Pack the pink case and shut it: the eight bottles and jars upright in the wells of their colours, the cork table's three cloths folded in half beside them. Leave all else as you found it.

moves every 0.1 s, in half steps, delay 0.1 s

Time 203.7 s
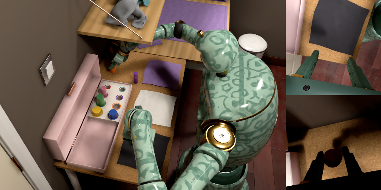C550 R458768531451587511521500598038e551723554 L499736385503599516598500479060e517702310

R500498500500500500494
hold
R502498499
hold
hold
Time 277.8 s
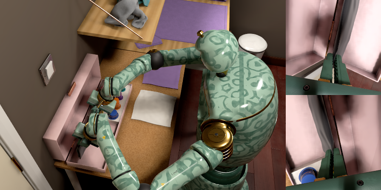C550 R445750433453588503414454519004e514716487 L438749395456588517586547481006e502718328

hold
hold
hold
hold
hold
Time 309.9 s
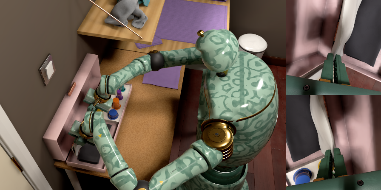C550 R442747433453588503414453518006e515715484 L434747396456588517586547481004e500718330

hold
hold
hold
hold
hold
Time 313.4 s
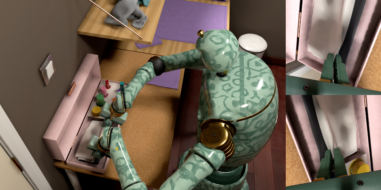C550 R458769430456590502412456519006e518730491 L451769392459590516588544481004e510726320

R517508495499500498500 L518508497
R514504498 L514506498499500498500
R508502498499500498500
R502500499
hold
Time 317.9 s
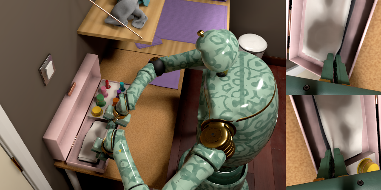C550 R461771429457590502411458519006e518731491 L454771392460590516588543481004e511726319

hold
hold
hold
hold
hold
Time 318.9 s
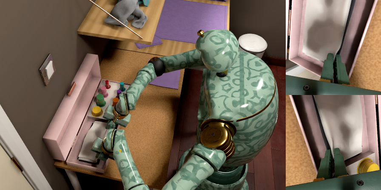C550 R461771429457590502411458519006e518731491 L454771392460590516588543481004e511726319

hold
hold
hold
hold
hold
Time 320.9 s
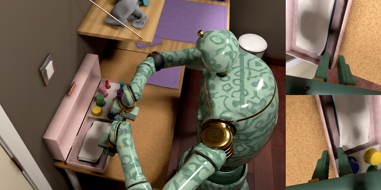C550 R475759428470596499406471520018e516724493 L468759390473596513594529480018e511719317

R577500533498500482500 L575500533498500482500
R576504535498500482510 L576502535501500483507
R575504538497500482500 L575502538503500482500
R572502543497500484507 L572502543503502482507
R564504551498500486500 L564504551503502484500
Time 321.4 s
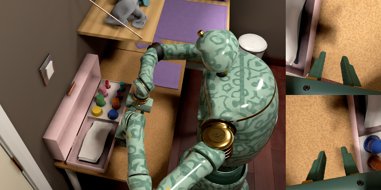C550 R495759437485599495403486521040e517721506 L487760399489599513597514480040e507716321

R556504560498500488507e520504563 L556504560503500489507
R547504569499500490500e527510567 L546504567503500491500
R538506574 L538502574506502494500
R530504577501500496500 L530502577507502496500
R528504577501500496500 L526504578505500496500
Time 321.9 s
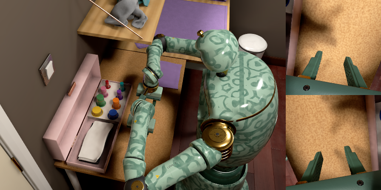C550 R507761454492599494402493521046e524722524 L500761416497599517598506479046e498717334

R525506580501500496500 L524504578505500496500
R525506580501502496500e555510569 L524504578505500496500
R524504578 L524502576507500496500
R524504578501500497500 L524504576508500498500e487518571
R524504578 L524504576508500498500e492522574
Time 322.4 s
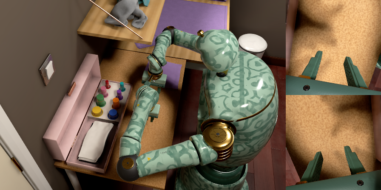C550 R514762475494600494402496521046e537724543 L507762437501598521598503479046e490719354

R524504578499500496500 L524504578
R524504578 L524502578506502498500
R524504578 L524502576508502498500
R524504576501500497500 L524504576507500496500
R524504576 L524504576507500496500
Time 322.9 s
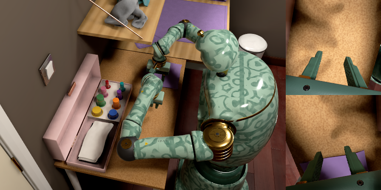C550 R520763496496600493402498521046e558724558 L513763458504597526598501479046e489722374

R522504579 L524504578508500498500e513518569
R522506579 L524504576508500500500e517520568
R522506577499500498500 L522506577506500500500e520518565
R522506577 L520506578506500498500
R520508578 L520506578
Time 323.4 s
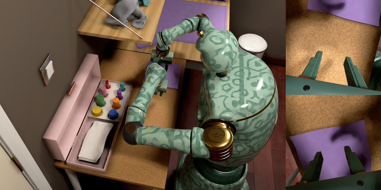C550 R527765519498600493402500521046e585718567 L520765481507595530598500479046e494727397

R520508578 L520506578
R519506576 L519508576
R521506573 L518508572
R518506564 L515506562
R515504554 L512504553
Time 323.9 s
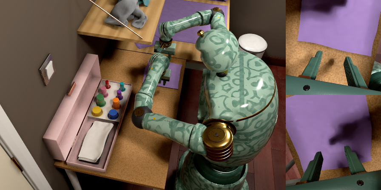C550 R532767537499600493402500521046e598711568 L525767499507595531598499479046e501726412

R511504541 L509502541
R509502529 L507502529
R505500515 L502500514
hold
hold
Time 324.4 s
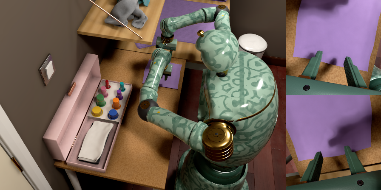C550 R534767545499600493402500521046e604706567 L527768508507595531598499479046e507726420

hold
hold
hold
R501500497
L499500498
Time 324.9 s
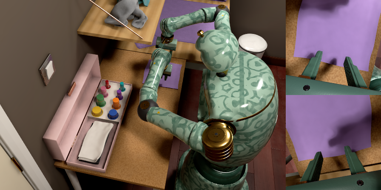C550 R534767545499600493402500521046e604706567 L527768507507595531598500479046e507726420

hold
hold
hold
hold
R499498498
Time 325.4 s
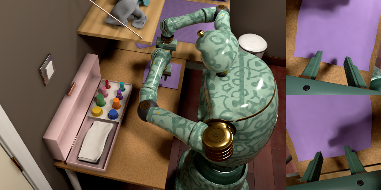C550 R534768545499600493402500521046e604706567 L526768507507595531598500479046e507726420

hold
hold
hold
hold
hold
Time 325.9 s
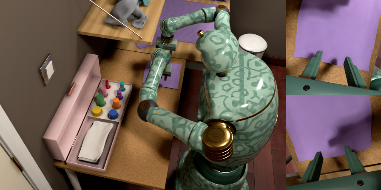C550 R534767545499600493402500521046e604706567 L526768507507595531598500479046e507726420

hold
hold
hold
hold
hold
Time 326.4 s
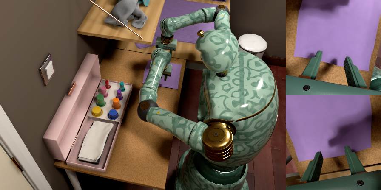C550 R534767545499600493402500521046e604706567 L526768507507595531598500479046e507726420

hold
hold
hold
hold
hold
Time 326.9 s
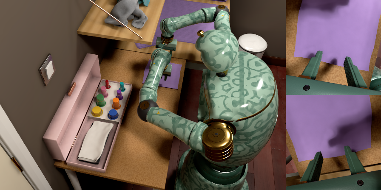C550 R534767545499600493402500521046e604706567 L526768507507595531598500479046e507726420

hold
hold
hold
hold
hold
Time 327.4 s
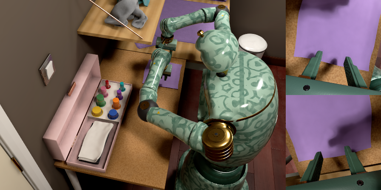C550 R534767545499600493402500521046e604706567 L526768507507595531598500479046e507726420

hold
hold
hold
hold
R502508499 L502506499
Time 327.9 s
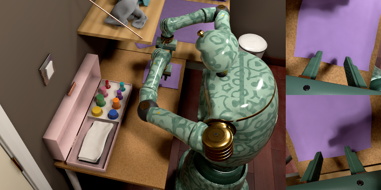C550 R534767545499600493402500521046e604706567 L526768507507595531598500479046e507726420

R500516500 L502514499501500502500
R500522500503500501500 L502520499
R500526500 L502522499
R500526500 L501522497
R500522500 L499522498
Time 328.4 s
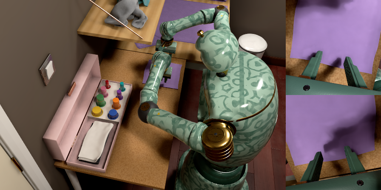C550 R534773545498600494402500521046e604707567 L527772507506595532598500479046e508728420

R500516500 L500518500502500499500
R500512500 L502512499
R500508500
hold
hold
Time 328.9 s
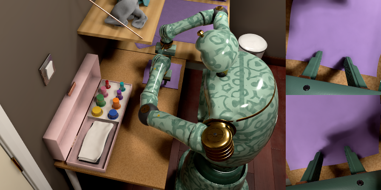C550 R534777545498600494402500521046e603708567 L527776507507594532598500479046e508731419

hold
hold
R502500499 L500500500
R502502499 L501502502
R502504499 L503504501
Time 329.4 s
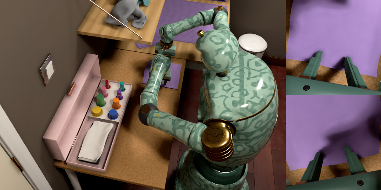C550 R534777545498600494402499521046e603708567 L527776507507594532598500479046e508731419

R499504498 L502504499
R499504498 L500504500
L501504502
R502504499500500500494 L501502502500500500493
hold
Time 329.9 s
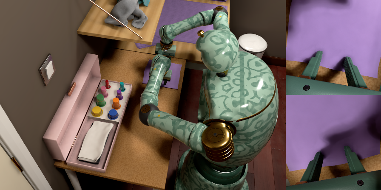C550 R534778545498600494402499521045e603709567 L527777508507594532598500479040e508732419

L500504500
hold
R499504498498500501493 L500504500500500500494
hold
L500502500500500500497
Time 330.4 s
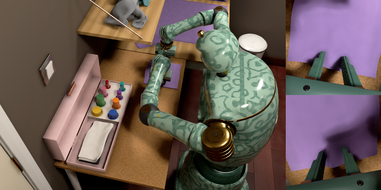C550 R534778545498600494402499521035e603708567 L527777508507594532598500479034e508732419

L500504500
R500504500500500500492 L500504500500500500495
hold
L498504501
hold
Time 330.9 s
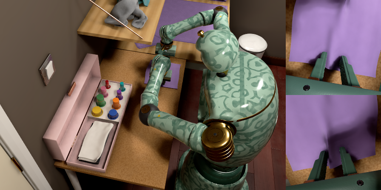C550 R534778545498600494402500521028e603708567 L527777508507594533598500479028e508732419

R500502500500500500493 L498504501498500501493
hold
R500504500 L500504500501500502497
hold
hold
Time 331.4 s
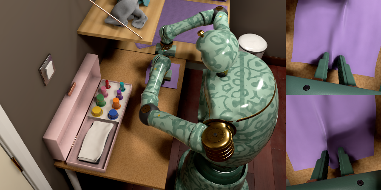C550 R534778545498600494402500521021e603708567 L527777508506594533598501479019e508732419

hold
R500504500500500500493 L500506500500498500495
hold
L500504500497500499497
hold
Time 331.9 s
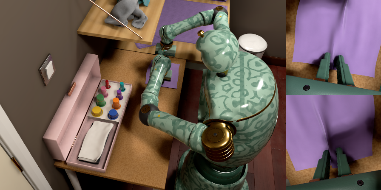C550 R534778545498600494402500521015e603708567 L527777508506594533598501480013e508732419

R500504500500500500492 L498504501500500500493
R500506500500500500492 L500504500500500500493
R500506500 L500506500
R500504500
L500504500
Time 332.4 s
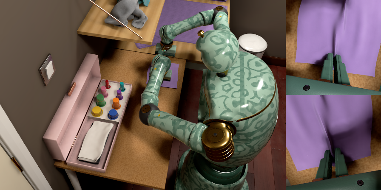C550 R534778545498600494402499521009e603708567 L527777508506594532598500480005e509732420

hold
hold
hold
L500506500
hold
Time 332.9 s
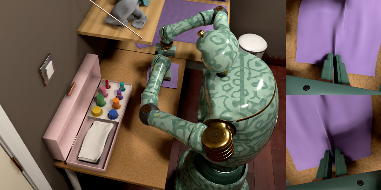C550 R534778545498600494402499521009e603709567 L527777508506594532598500479005e509732420

hold
hold
L500504500
hold
hold
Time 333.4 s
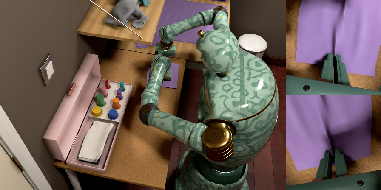C550 R534778545498600494402499521009e603709567 L527777508506594532598500480005e509732420

L500506500
R500504500
hold
L500504500
hold
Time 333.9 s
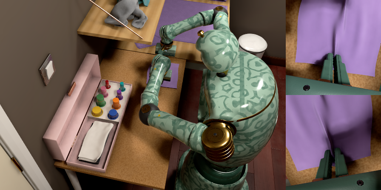C550 R534778545498600494402499521009e603708567 L527777508507594532598500480005e509732419

hold
L500506500
hold
hold
hold
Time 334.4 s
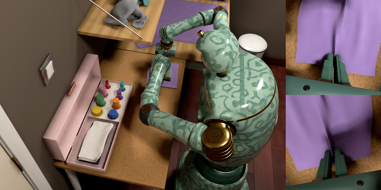C550 R534778545498600494402499521009e603708567 L527777508506594532598500479005e509732419

L500504500
hold
hold
L500506500
hold
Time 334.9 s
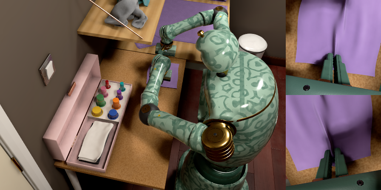C550 R534778545498600494402499521009e603708567 L527777508507594532598500479005e509732420

hold
L500504500
hold
R500506500 L500506500
hold
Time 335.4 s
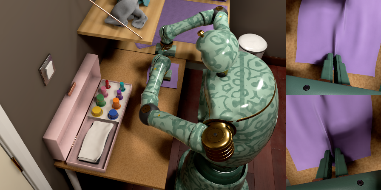C550 R534778545498600494402499521009e603708567 L527777508507594532598500480005e509732420

R500504500
hold
L500504500
hold
hold
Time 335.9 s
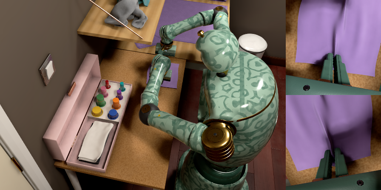C550 R534778545498600494402499521009e603708567 L527777508506594532598500480005e509732420

L500506500
hold
hold
hold
L500504500
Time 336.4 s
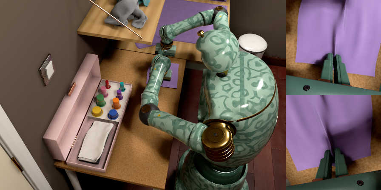C550 R534778545498600494402499521009e603708567 L527777508506594532598500479005e509732419

hold
hold
L500506500
hold
hold
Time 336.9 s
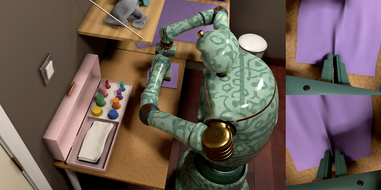C550 R534778545498600494402499521009e603708567 L527777508506594532598500480005e509732419

hold
hold
hold
hold
hold
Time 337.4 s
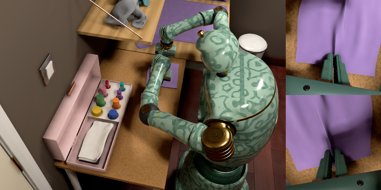C550 R534778545498600494402499521009e603708567 L527777508506594532598500479005e509732420

hold
hold
hold
hold
R500492500498500501500 L502494499501500502500
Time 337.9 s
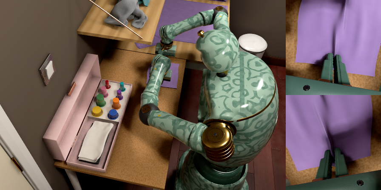C550 R534778545498600494402499521009e603708567 L527777508506594532598500479005e509732420

R501474497499498503500 L502480499
R501456497499498504500 L501460497499500504500
R503442497499500504500 L505444494
R505432496501500504500 L505432496502500506500
R504428492502500506500 L502428493502500506500
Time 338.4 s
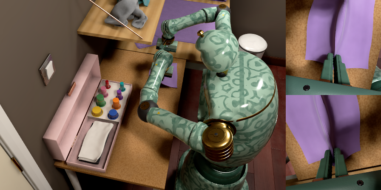C550 R534767544495600493402497520008e605705567 L528768507504595532598503479005e507727420

R500432479 L500432479501500504500
R497442463501500504500 L497442463499500504500
R491464444501500502500 L492464446
R489484430 L487484431
R485494425 L483496426499502498500
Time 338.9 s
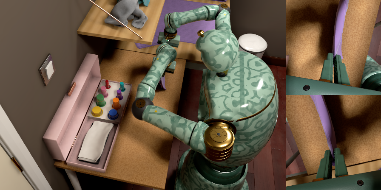C550 R533753535492599495402493520008e605704567 L526753498500594533598507480005e501716415

R485496425499500498500 L484498423
R487498424 L487500424e471508434
R486498423 L485500425
R484498423499500498500 L484500423
R485496425 L484498423497500499500
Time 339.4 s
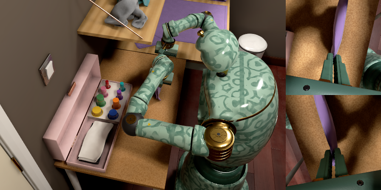C550 R528753513492600494402494521008e580718566 L522753476501594534597507479005e491717394

R485494425 L483498426
R485494425 L483496426e488504426
R485494425 L483494424500500500500e491506425
R485492425499500503500 L483494424
R483490426 L483494426499500503500
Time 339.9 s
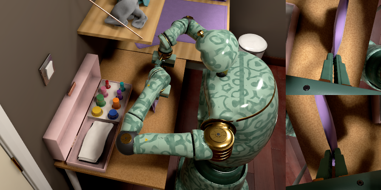C550 R524751495492600494402494521008e561719560 L517751458500594534597507479005e488717378

R484490428501500504500 L483492426
R484490428501500504500 L483492426499500503500
R483490426499500504500 L481490426501500504500e514502418
R481488426499500504500 L481490426501500504500
R481488426499500504500e439488437 L481490426499500504500
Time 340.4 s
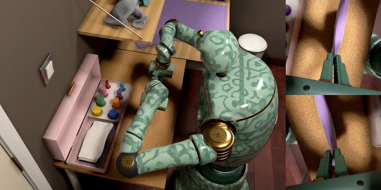C550 R519749475489599495403490521008e540715547 L512749438497594535597510479005e489716356

R484490428499500504500e444490434 L481492426499500504500
R484490428499500504500e449488432 L481492426
R482488428499500504500e455484428 L481490426499500504500
R481488426499500504500e459484429 L480488429
R478490429500500506500e463486430 L478490429499500504500
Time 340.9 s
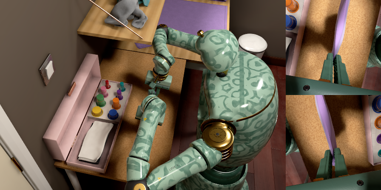C550 R514746456485599496403486521008e525711529 L507747418494593535597514479005e498716333

R472488431500500506500e470488432 L472490431502500506500
R463488436500500508500e475492434 L463490434500500506500
R456488440500498508500e481498439 L456490440500500508500
R447490450500498508500e485502446 L447490450500500508500
R441490458501500510500e489506451 L440490456501500510500
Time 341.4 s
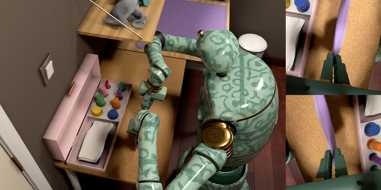C550 R504743438479598497404480520008e517708511 L497744401488593536596520479005e513715314

R435490466502500512500e491510457 L434490464501500510500
R430490469502500512500e493514458 L432490469502498512500
R427492475500500513500 L431492473502498512500
R428492478500500513500 L430492476502500512500
R426494483502500512500 L427494481502500512500
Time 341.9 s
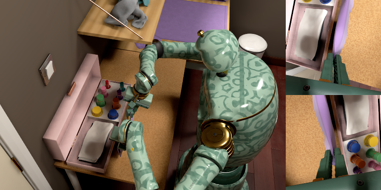C550 R486741429470595499406471520008e515710498 L479742392480590538593529480005e519715309

R424496490502500512500 L425498488504500511500
R422500499502500512500e502530472 L426500498503500510500
R423502507502500512500e503534476 L426500506501498510500
R423504514502500512500 L426504512501498510500
R424506517501500510500 L428504516501500510500
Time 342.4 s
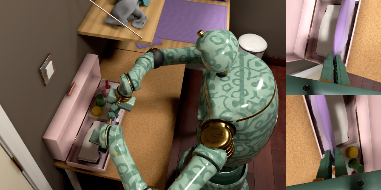C550 R464741428461592501410461519008e515717488 L456742391472587540590538480005e513719315

R426506517501500510500 L428504516501500510500
R428506518501500510500 L432504517501498510500
R436504518501500510500 L440504517503498510500
R445504517500500508500 L448502514502500508500
R455502512500500506500 L457502511502500506500
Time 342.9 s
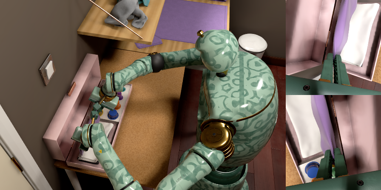C550 R448743432455589503412456519007e515717484 L440744395466585541588544481005e506722323

R468502510500500506500 L469500510502500506500
R481500508 L485498507
L495498504
hold
hold
